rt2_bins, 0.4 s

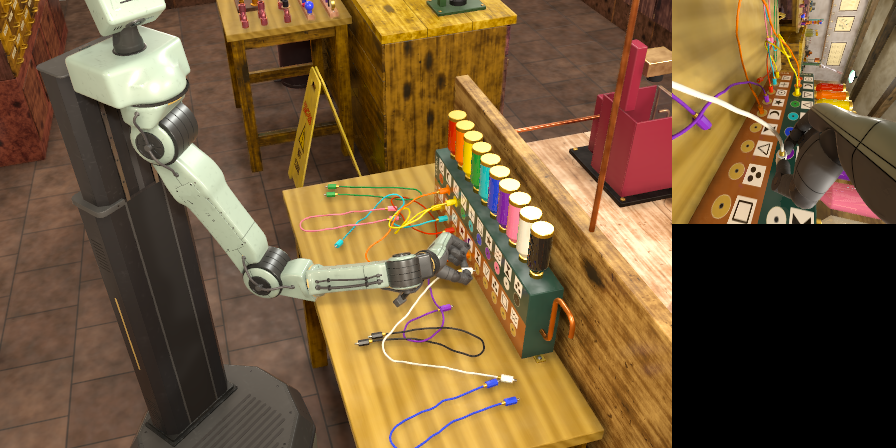R 624 395 143, 57 59 -57, -66 74 11, 3, tips 22 38 128, 25 66 131, 8 54 75, -13 52 67. Base. Camera 1251 -811 1331, -52 60 -61, 78 62 -6

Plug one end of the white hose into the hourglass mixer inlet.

0 86 172 91 135 135 141 255 127 121 132 126 134 134 128 128 128 128 128 127 128 128 128
